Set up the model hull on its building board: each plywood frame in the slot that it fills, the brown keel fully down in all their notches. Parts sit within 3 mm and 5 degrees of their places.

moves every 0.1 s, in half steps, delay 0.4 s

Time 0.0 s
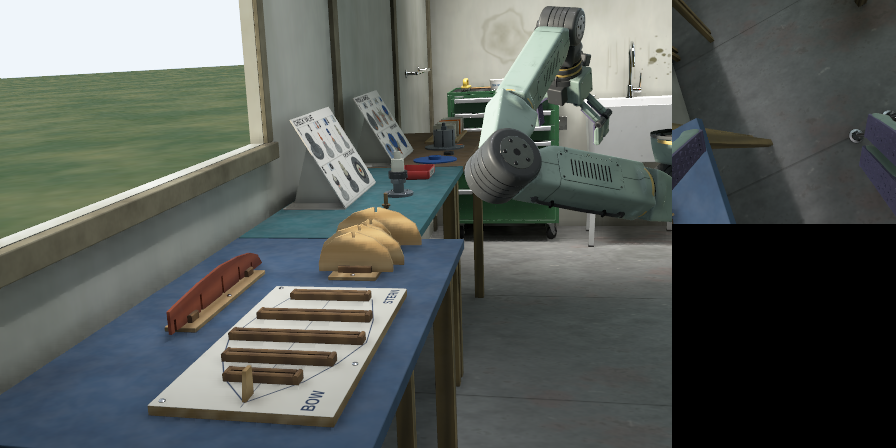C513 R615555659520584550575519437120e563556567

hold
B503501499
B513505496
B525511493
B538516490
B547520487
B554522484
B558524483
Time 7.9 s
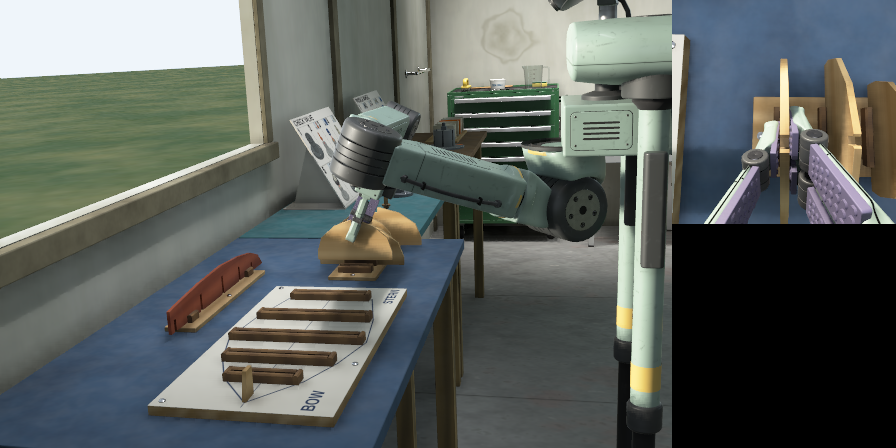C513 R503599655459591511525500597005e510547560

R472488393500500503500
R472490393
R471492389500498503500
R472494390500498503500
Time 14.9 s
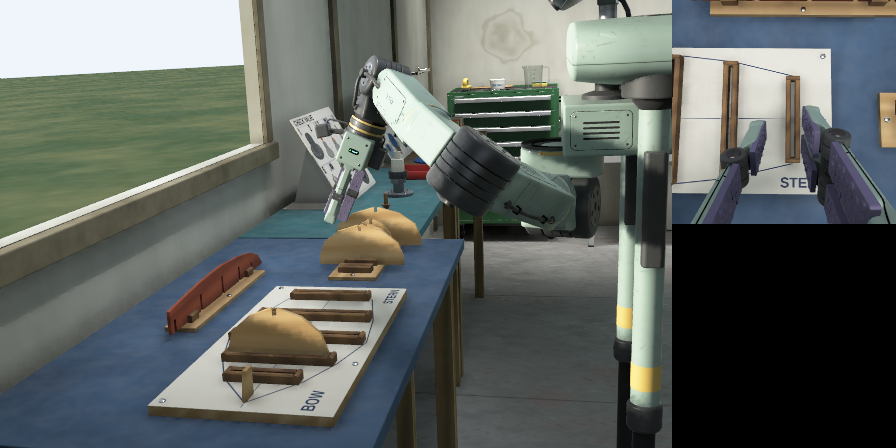C513 R496578605460591509525501597030e543549514

R523516603e431500600
R524516605e433504607
R523520603e450498606
R521522600e463492604
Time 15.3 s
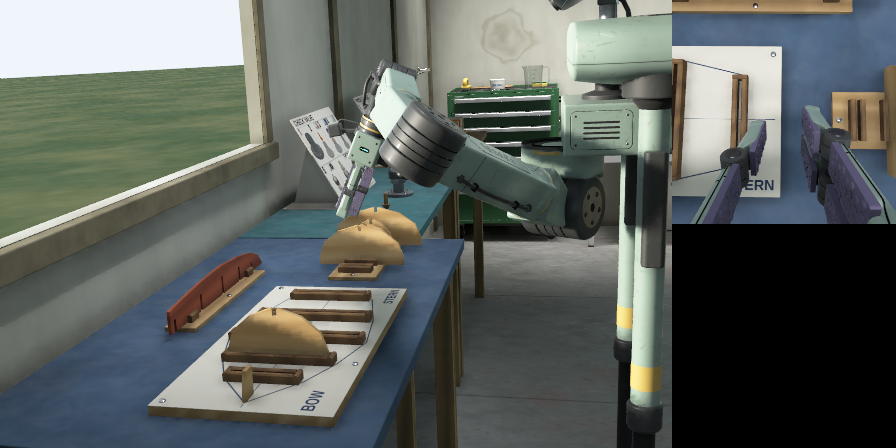C513 R501580628461591509525501597030e528541531

R521522597e461514605
R518524592e466522602
R512526570e480516573
R508522546
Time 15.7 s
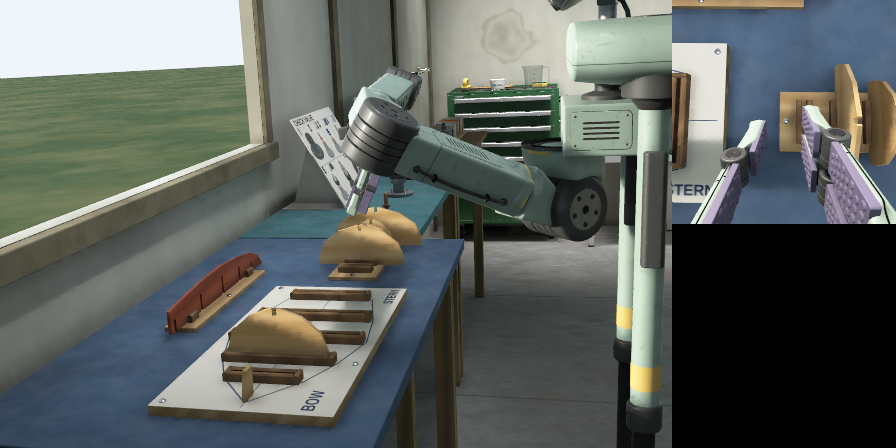C513 R506584647461592509524500597030e515540553

R503512522
hold
hold
hold
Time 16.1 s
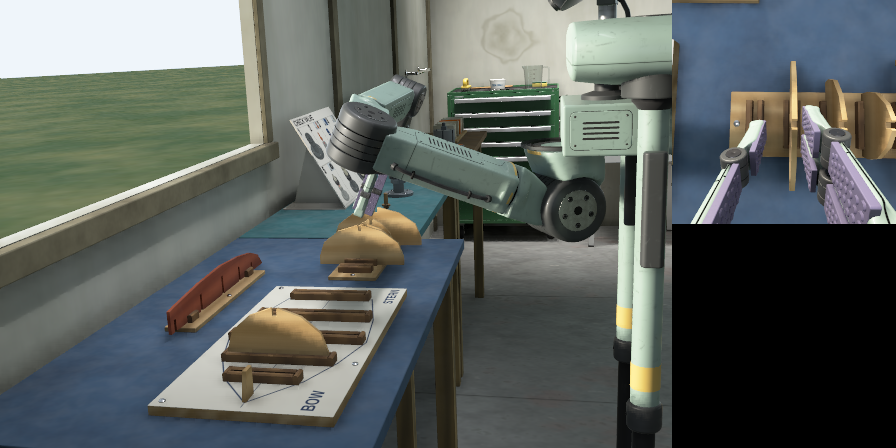C513 R510590667461592509524501597030e508542574

R497518500
R494538502
R490552502500502500500
R490554502
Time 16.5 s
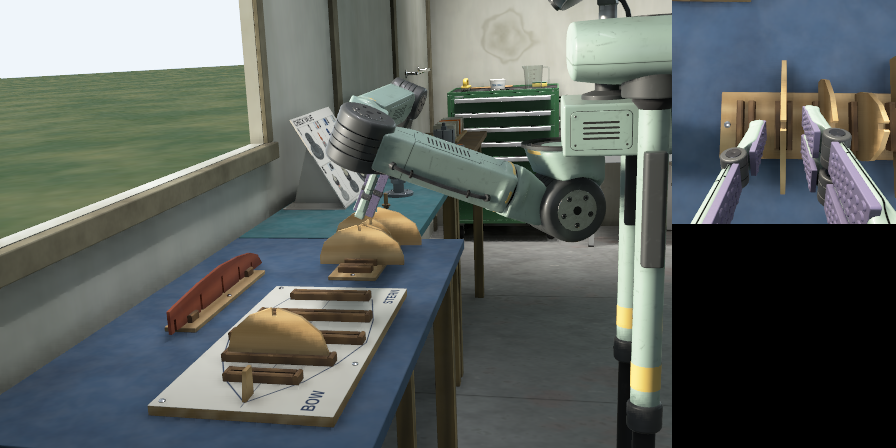C513 R510591669461592510525500597030e508543577

R491548501
R494538502
R498522501
hold
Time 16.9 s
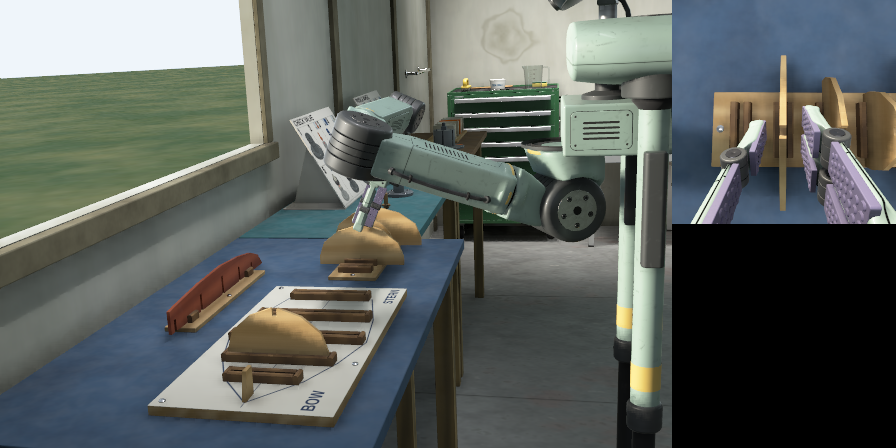C513 R508599669461592510525500597030e507546577

hold
hold
R498500501500500500470
hold
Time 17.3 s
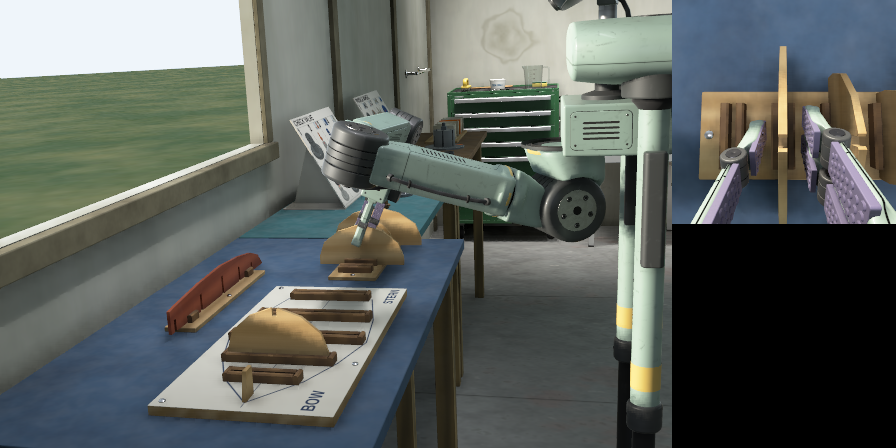C513 R507606670461592510526500597030e506549577

R500500500
hold
hold
hold
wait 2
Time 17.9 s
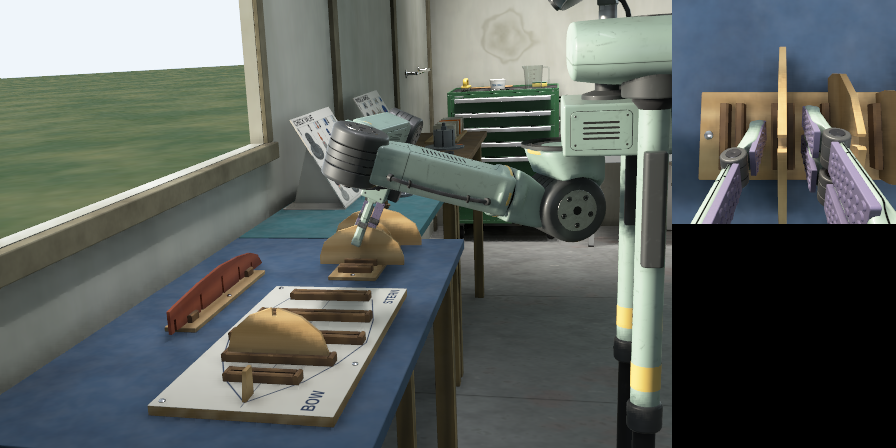C513 R507606670461592510526500597030e506549577

hold
hold
hold
hold
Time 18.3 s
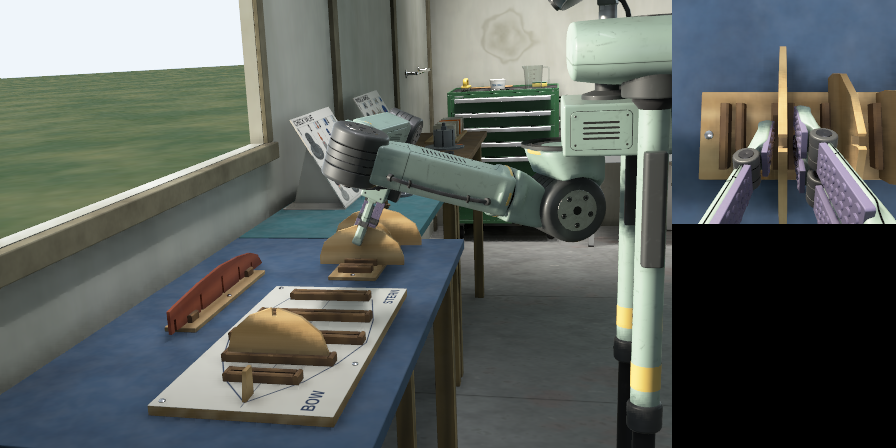C513 R507606670461592510526500597011e506549577

hold
hold
R500488500
R500468500
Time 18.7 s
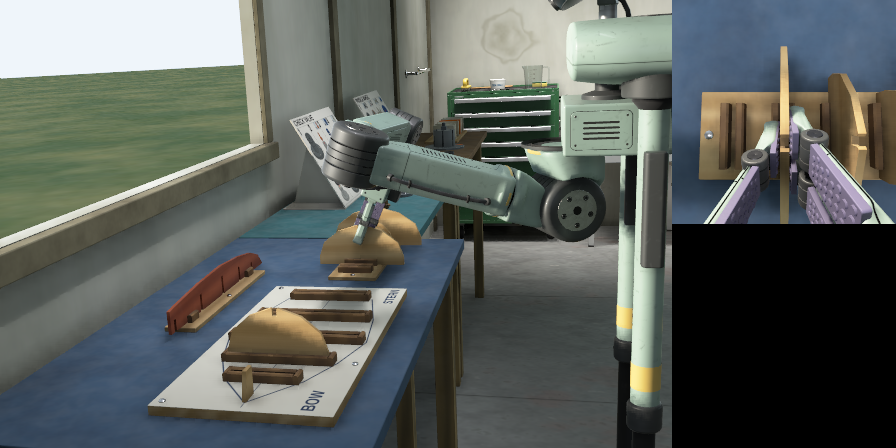C513 R507606670461592510526500597005e506549577

R498450494
R496446483
R491454462
R481462435
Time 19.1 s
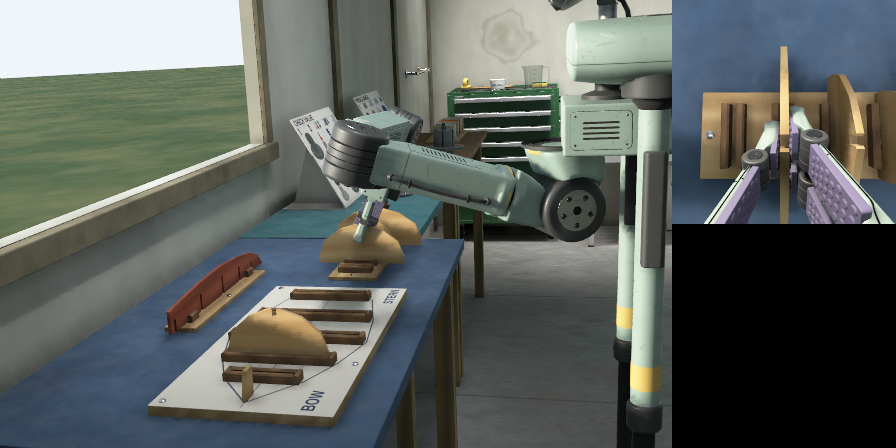C513 R507604670461592510526500597005e506549577

R477470414e516510408
R473478402501500502500
R472484400
R473488399500498503500
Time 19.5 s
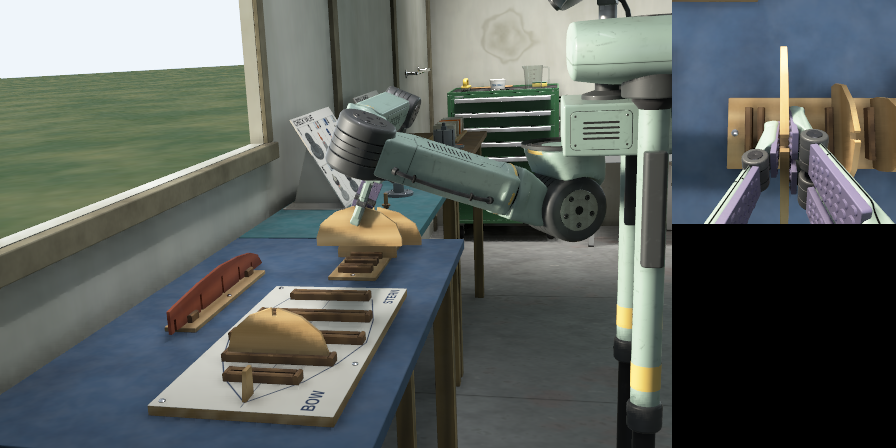C513 R506593664461591511526500597005e508545572

R475492401500498503500
R475496401500500503500
R472498397500500503500
R472500397500498503500e557542414
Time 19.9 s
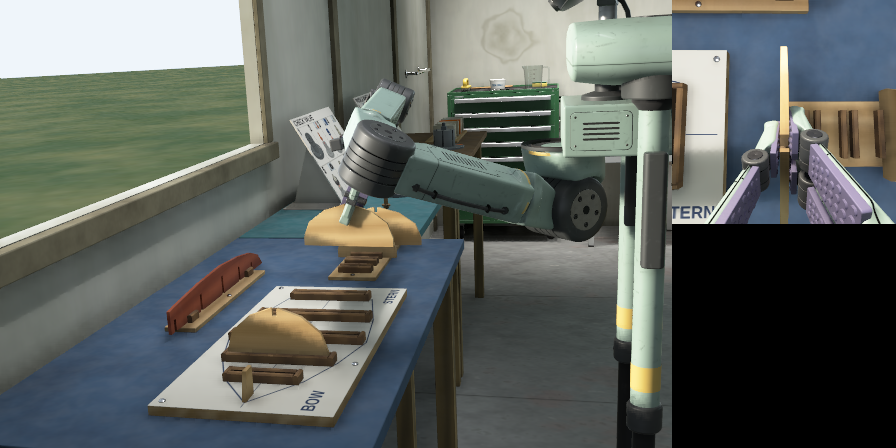C513 R500589643460591512526499597005e513548550

R473502399500498503500e559550420
R473504402
R473508402500500503500
R475512401
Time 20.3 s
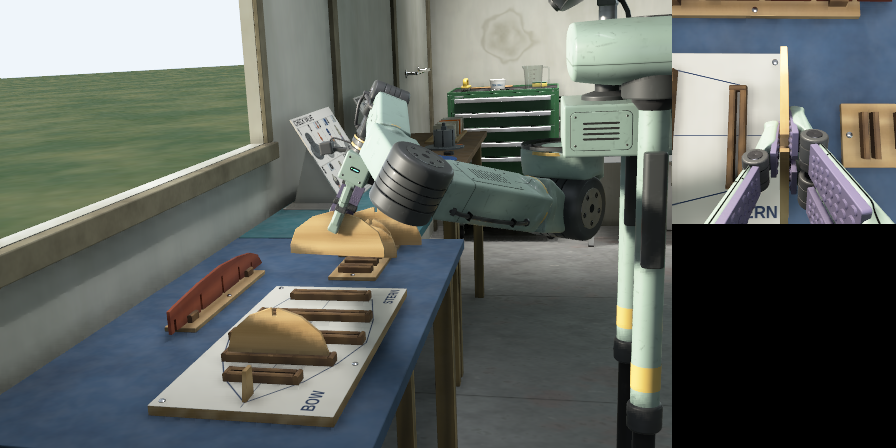C513 R495588621458590512525499597005e524554529

R475518405
R476524410
R481530428
R490534458
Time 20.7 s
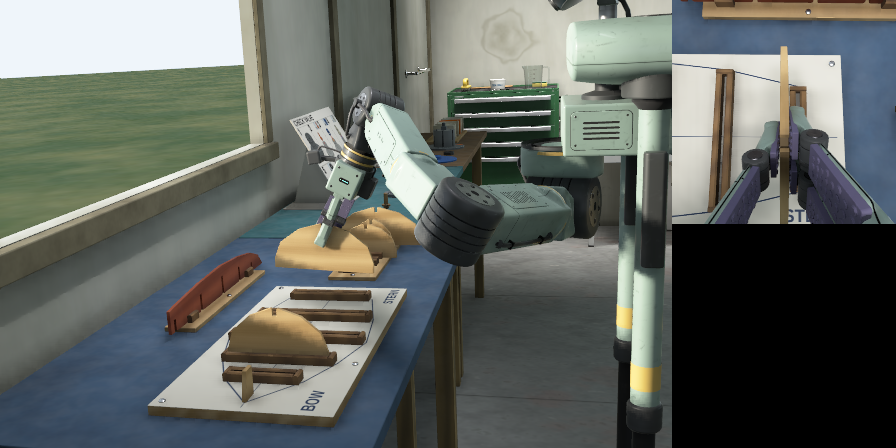C513 R489589600456589512525499597005e538565513

R495526482
R498514494
hold
hold
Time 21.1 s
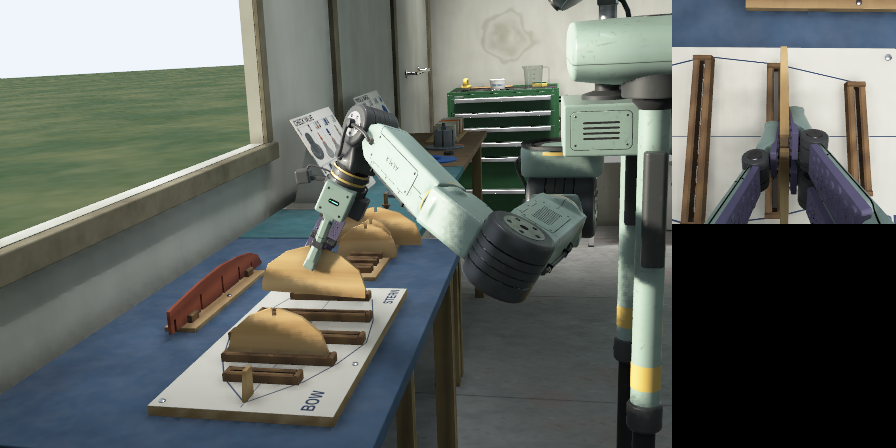C513 R485595582456589512525499597005e552575503

hold
R498508501501500502500
R498516501
R500518500
R502514499
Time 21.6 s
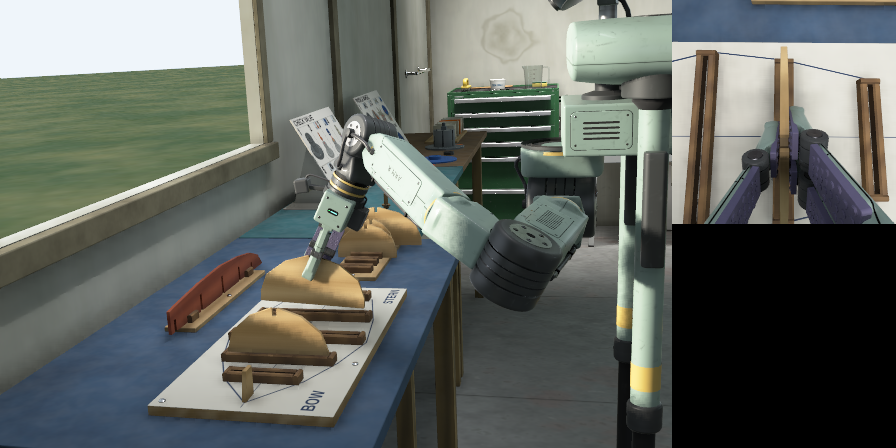C513 R485597581456589512525500597005e554578502

R504510499
R506510498499500498500
R503510500499500496500
R498510501500500493500
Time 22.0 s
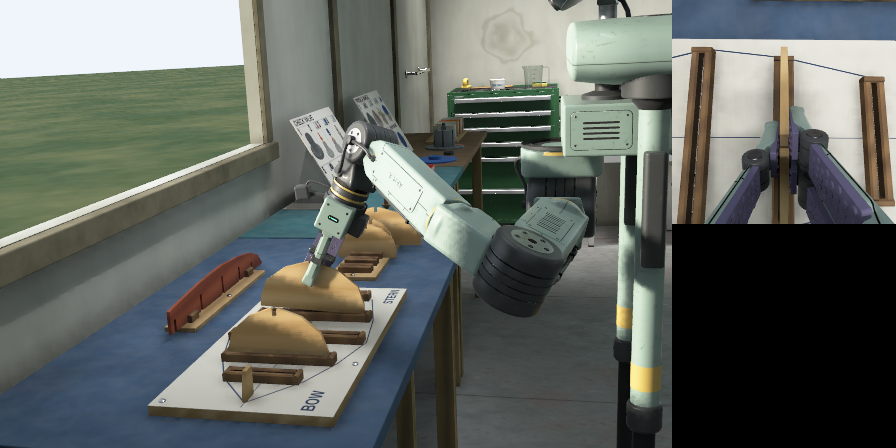C513 R484600581455589512525499597005e555580502

R496510501499500491500
R494510502497500492500
hold
R498502501
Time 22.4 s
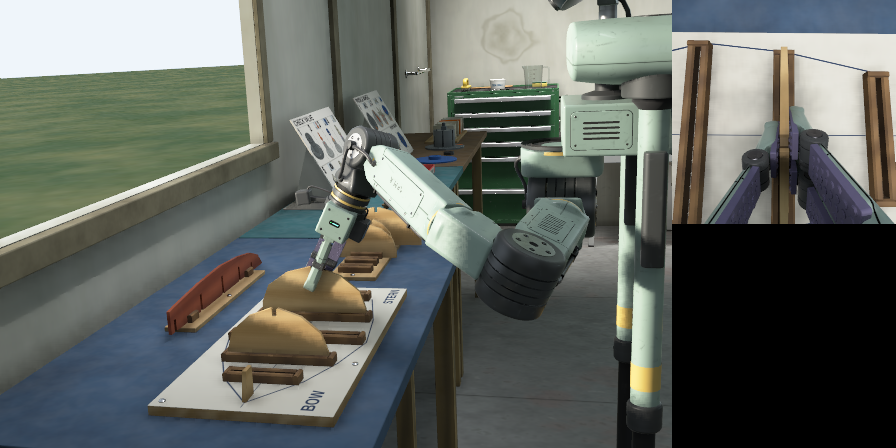C513 R485603581457589512525499597005e556581502

hold
hold
R500502500500500500524
hold
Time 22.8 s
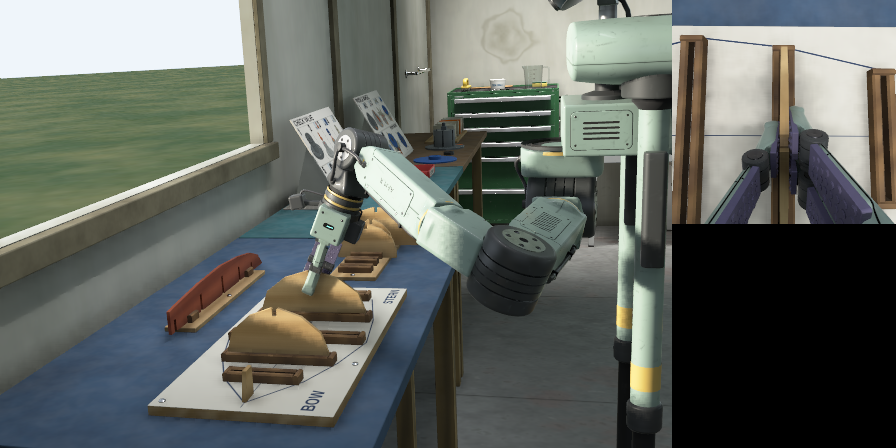C513 R484604581461591511525500597005e553580503

hold
hold
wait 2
R502488499
R506466498
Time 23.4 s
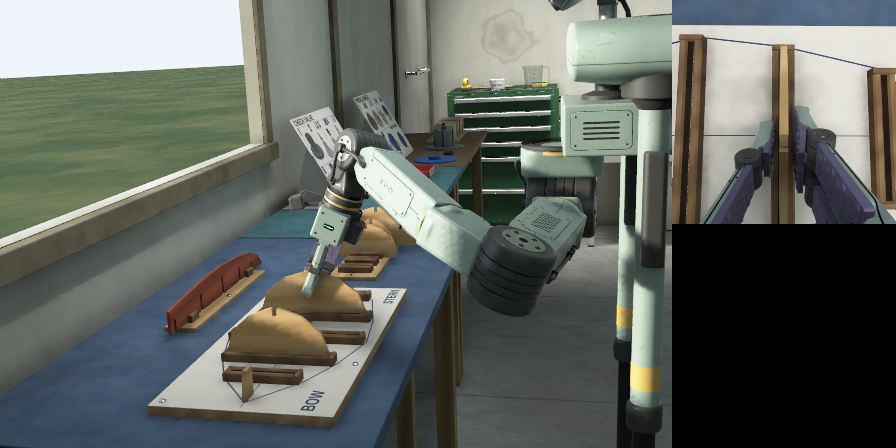C513 R484604581461591511525500597017e553580503

R513440501
R520418508
R527416528
R532428556e473420524
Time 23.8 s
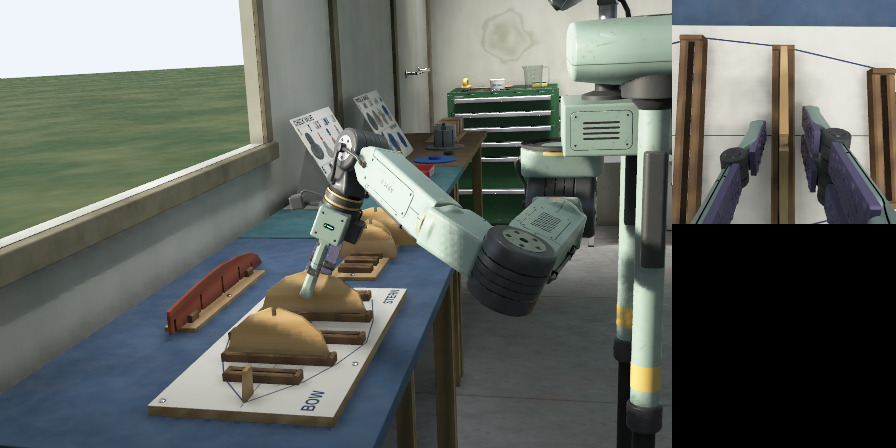C513 R484604581461591511525499597030e553580503

R533444579e468406535
R534462594e459414543
R531478600e447432554
R529488601e441444563
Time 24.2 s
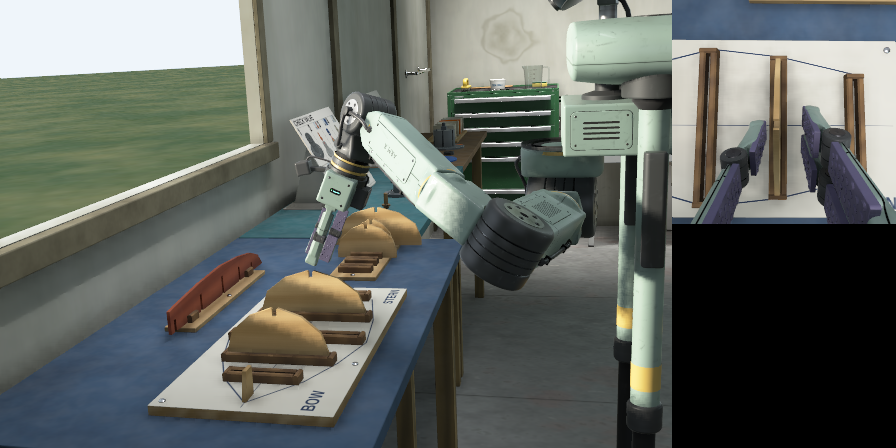C513 R488588583461591511525499597030e551570504

R530496603e431462572
R529500604e431468580
R526506604e440462586
R526508604e449456592
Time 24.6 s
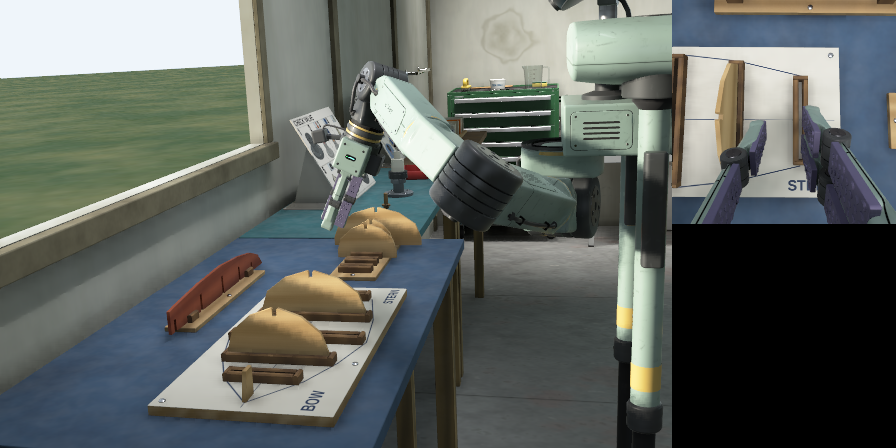C513 R494579600461591510525500597030e542552513

R527510601e447474595
R526514604e444488605
R523518603e440510610
R522520602500500500500e450510613
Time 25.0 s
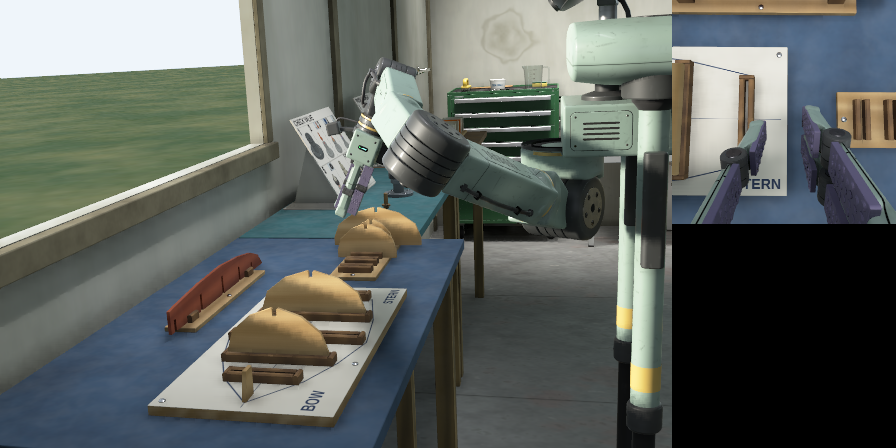C513 R501579625461591510525500597030e528542530

R523522603e466498612
R524522600e478494605
R524524600e473520609
R521530597e477532606
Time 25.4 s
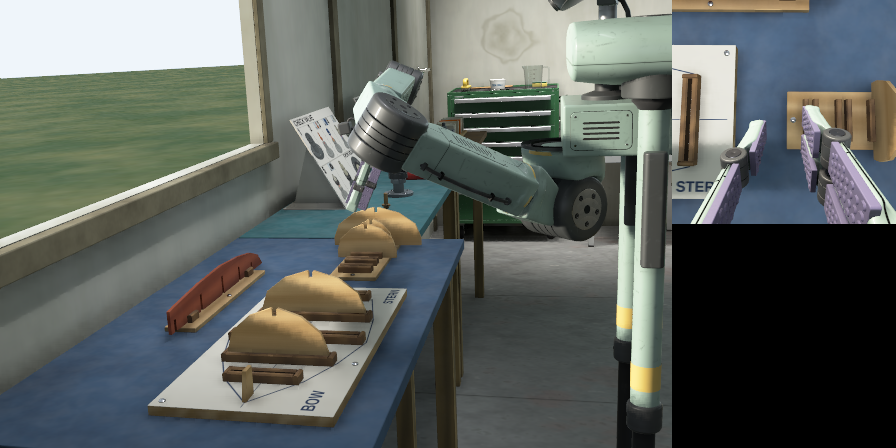C513 R506581644461591510525500597030e516539552

R514532583
R507526556
R503518529
R501510512
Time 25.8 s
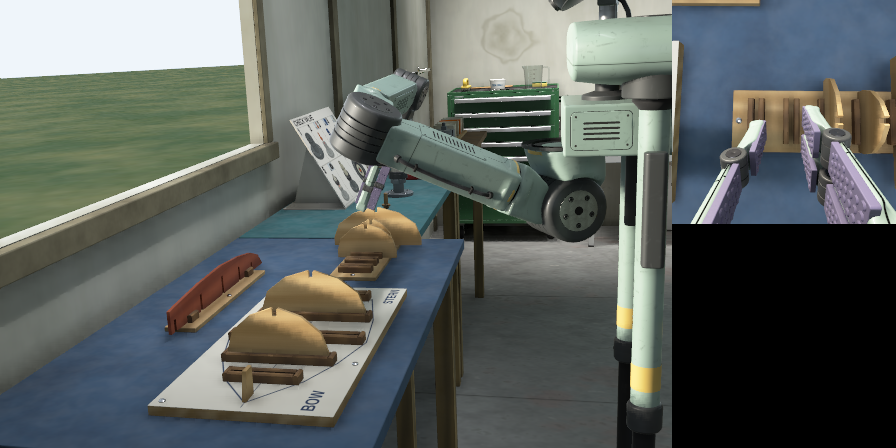C513 R511587668461592509525501597030e509540577

hold
hold
hold
R497518500
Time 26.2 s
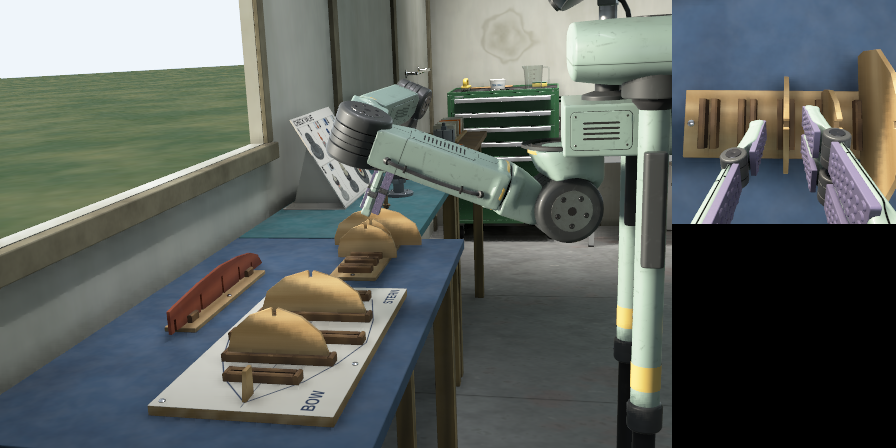C513 R513592682461592509525501597030e508543591

R493536500
R488550501
R490554502
R491550504
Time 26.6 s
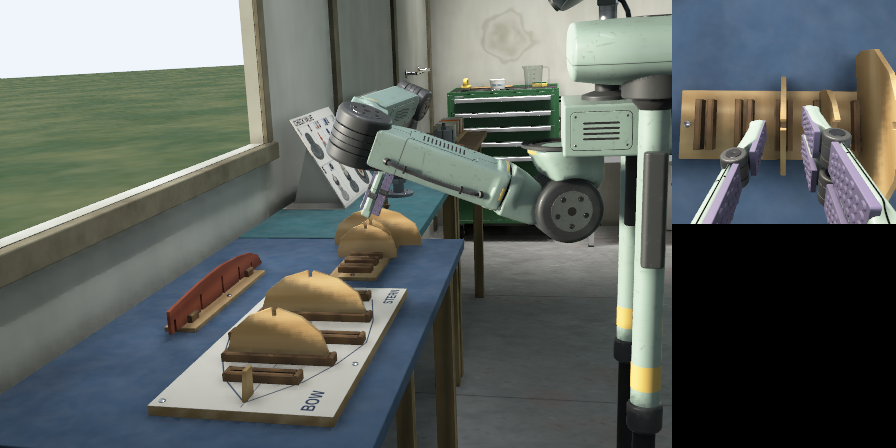C513 R513593682461592510525500597030e508543591

R492538503
R496522501
hold
hold
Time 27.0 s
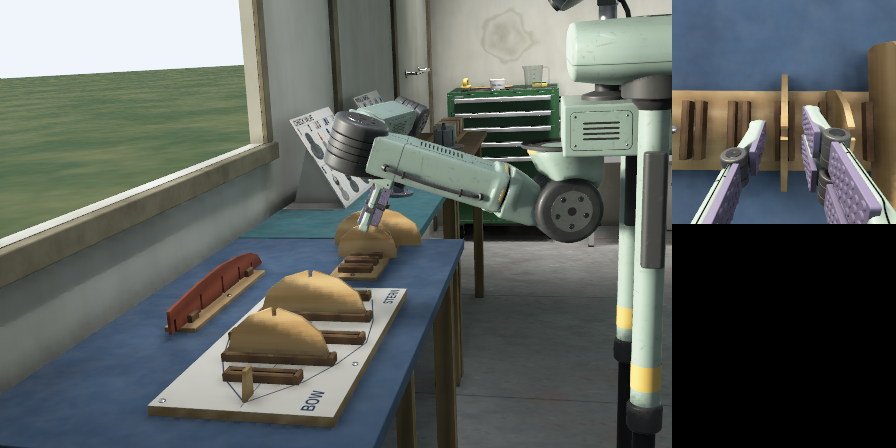C513 R511602682461592510525500597030e506548591

hold
R500500500500500500470
hold
hold
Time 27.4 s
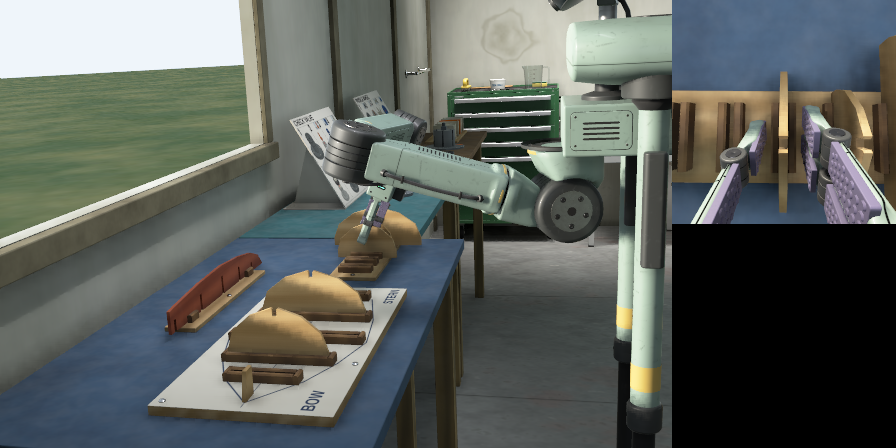C513 R510608683461592510525500597030e505550591

hold
hold
hold
hold
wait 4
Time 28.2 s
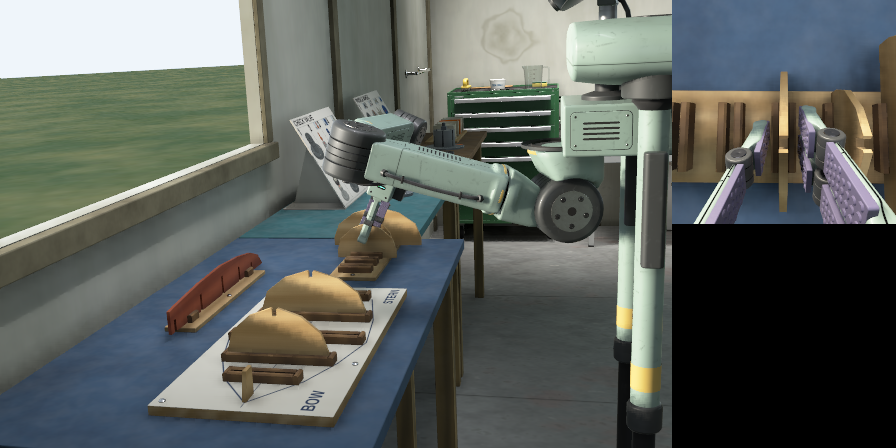C513 R510608683461592510525500597020e505550591

hold
R500486500
R500464500
R498446490
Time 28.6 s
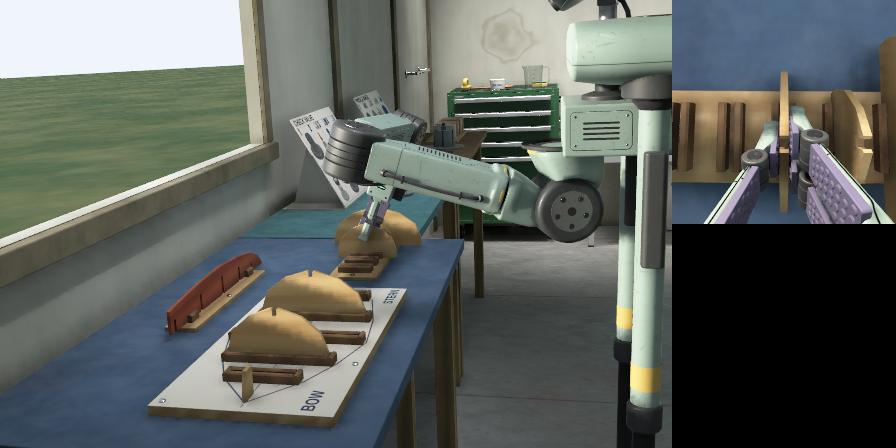C513 R510608683461592510525500597005e505550591

R494442475
R487450450501500502500
R478460420e504494414
R472470400501500502500e506504393
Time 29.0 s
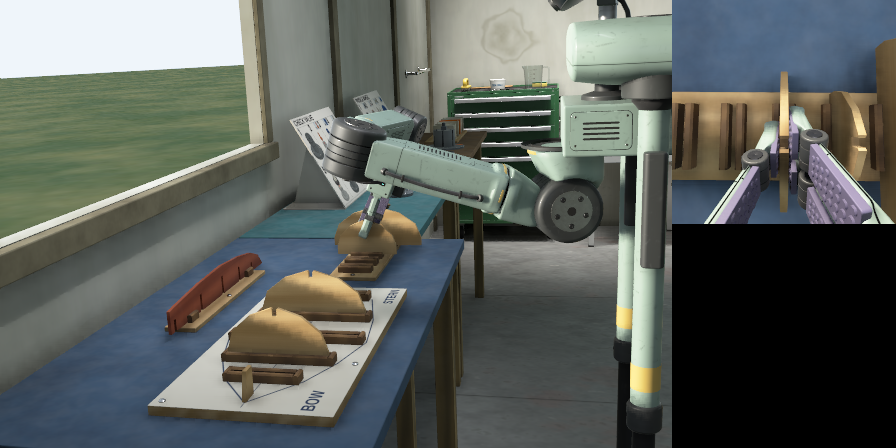C513 R510604683461591510525500597005e506548591

R471480396501500504500e513508386
R471488391499500506500
R471492389499500506500
R469496390501500504500
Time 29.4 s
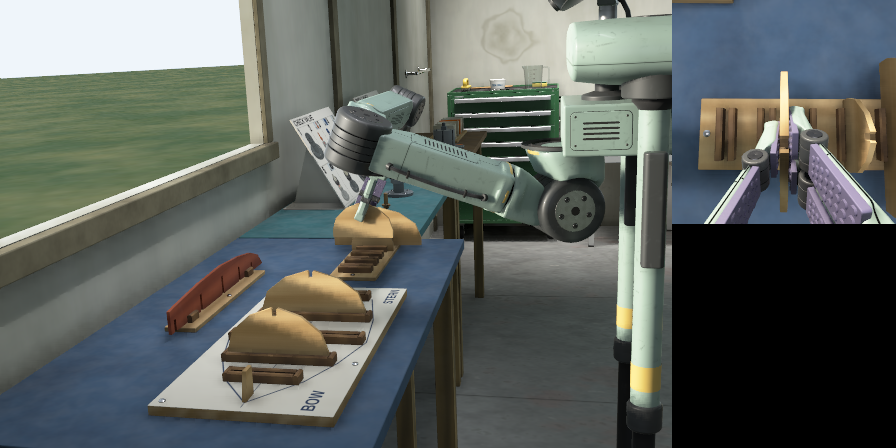C513 R508593672460591511525499597005e507545579

R471500391501500504500
R471506391501500504500
R471510391501498504500e557548397
R471518391e563554402
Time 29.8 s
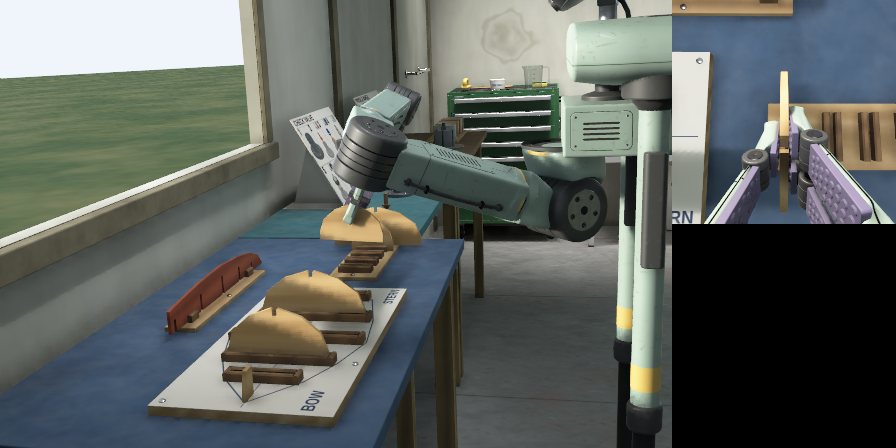C513 R502590649457589512526499597005e512547554

R472524397498500501500e567554411
R479534417e560550432
R487538450e537540459
R494532477
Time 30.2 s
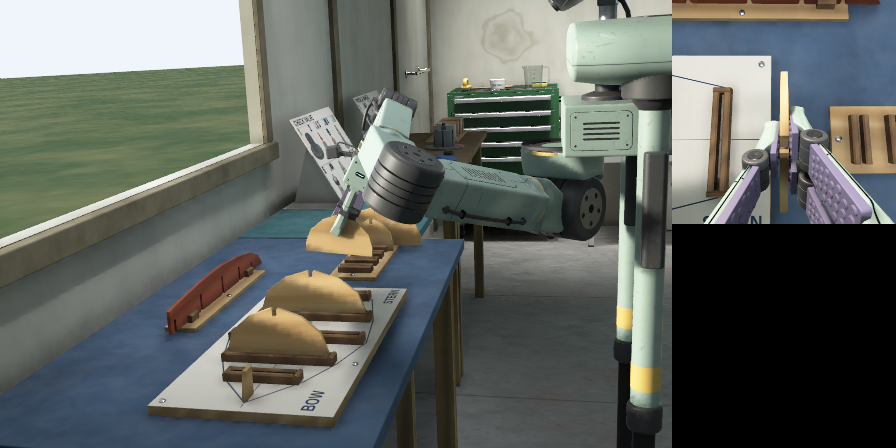C513 R497591629454588513526499597005e523556529

hold
hold
hold
hold
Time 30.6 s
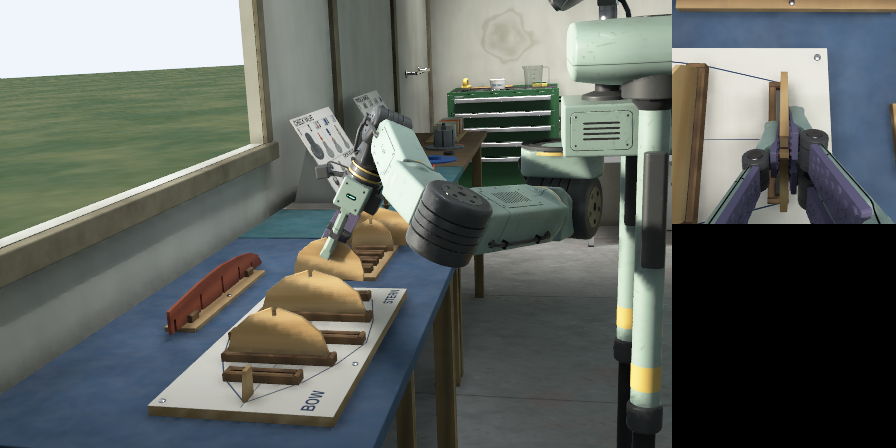C513 R491597609453587513526499597005e535567514

R498510501
R500518500500498500500
R500520500
R503516500
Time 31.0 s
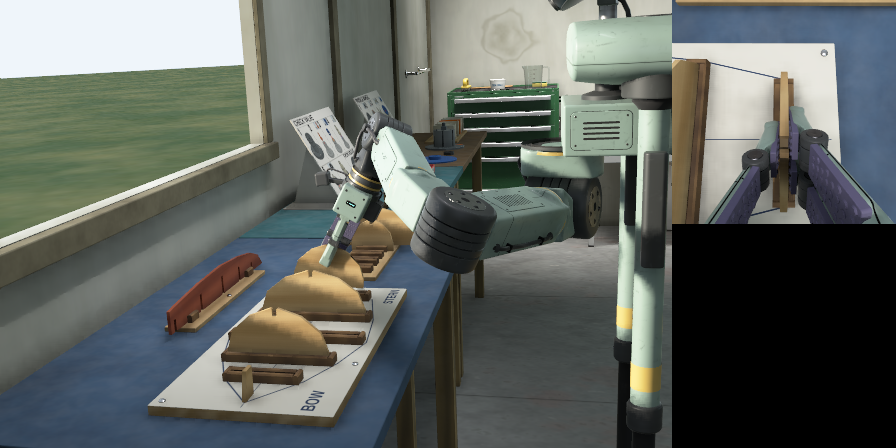C513 R491599608453588513526500597005e536568514

R504512499
R506508498500500497500
R502508499500500493500
R498508501498500490500
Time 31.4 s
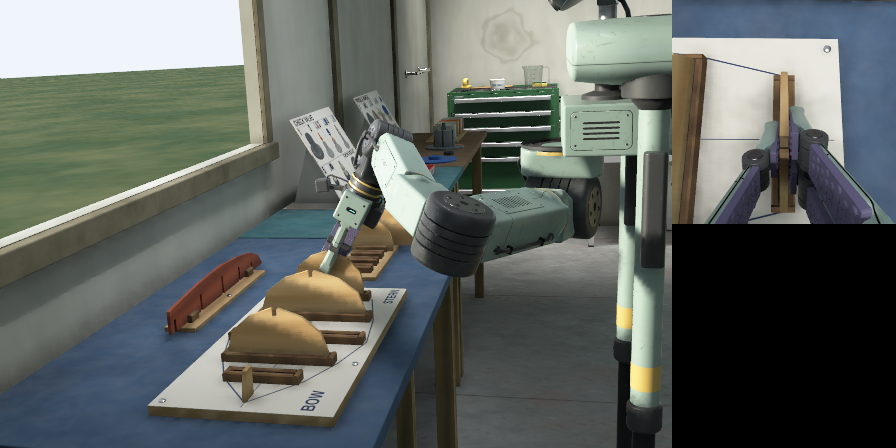C513 R491603608453588512525500597005e536569514

R497512502496500488500
R494512502496500491500
R496508501498500494500
hold
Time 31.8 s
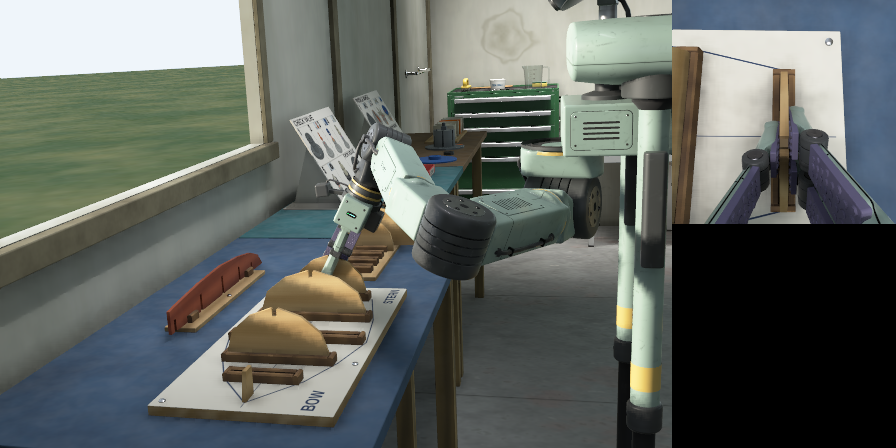C513 R492605608456589512525499597005e536570513

hold
R500502500500500500524
hold
hold
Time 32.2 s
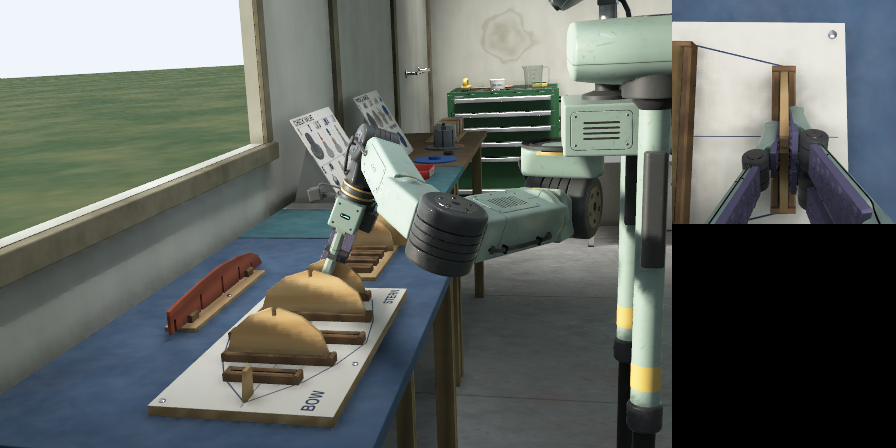C513 R491606608461591510525500597005e534570515

hold
R500500500
hold
R500498500
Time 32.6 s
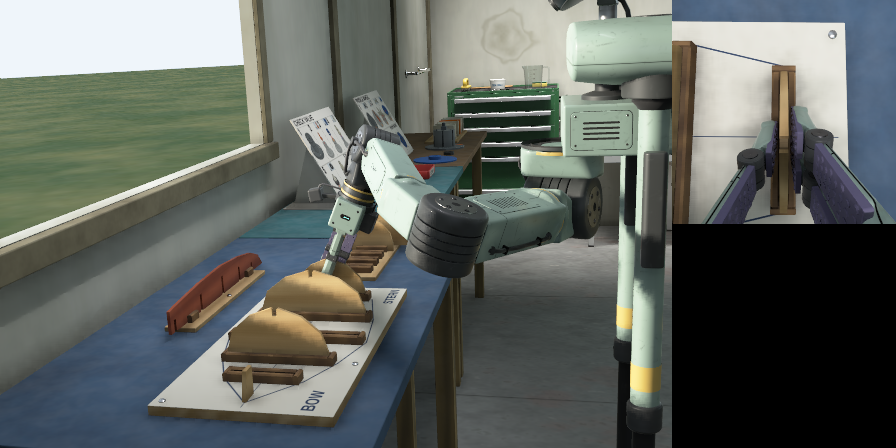C513 R491607608461591511525500597014e534570515

R504478499
R509456499
R515432504
R520418515
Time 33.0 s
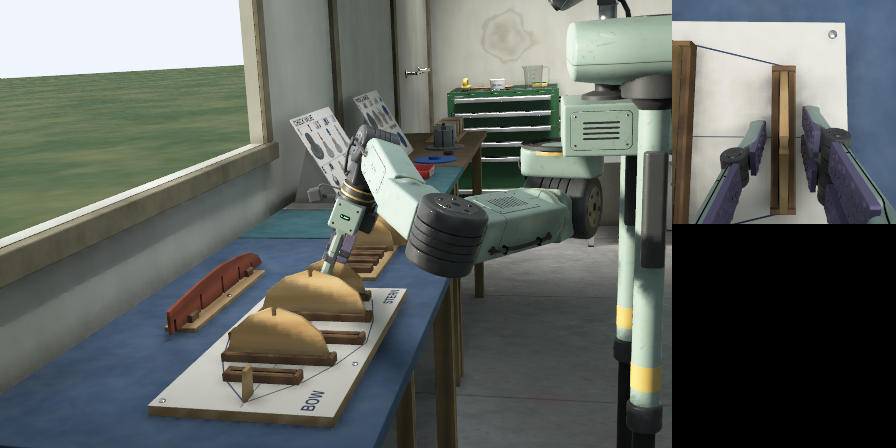C513 R491607608461591511525500597030e534570515

R529424541
R533438568
R532458588
R533474596501500502500e447448585
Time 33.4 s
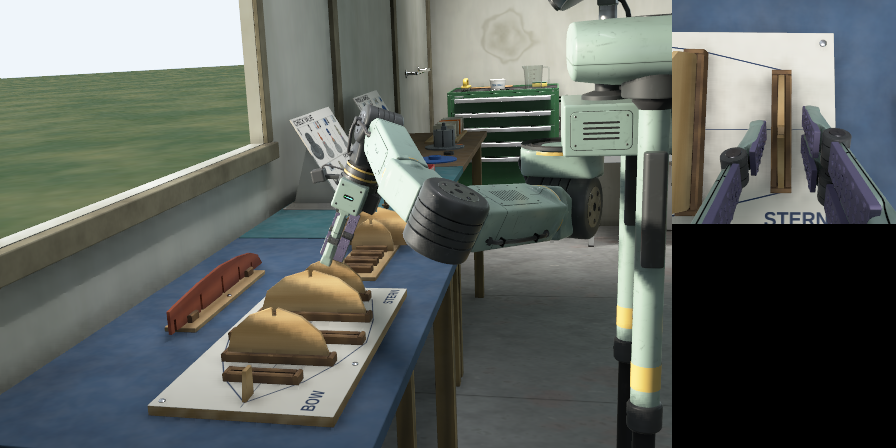C513 R493598608461591511525500597030e534565516

R530486599
R530492599500500503500
R528498600
R528504600502500503500
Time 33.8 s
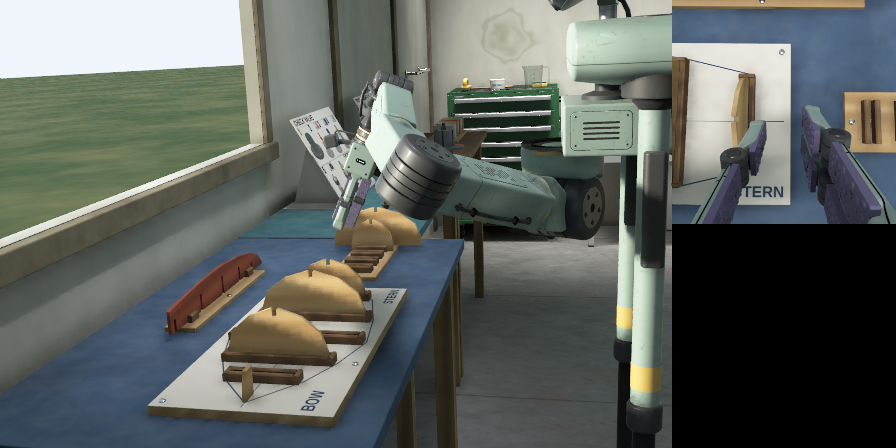C513 R500584623461591510525500597030e526552527

R527508601e470480604
R525510602e461510612
R524512600501502502500e467516613
R525516602e482504610
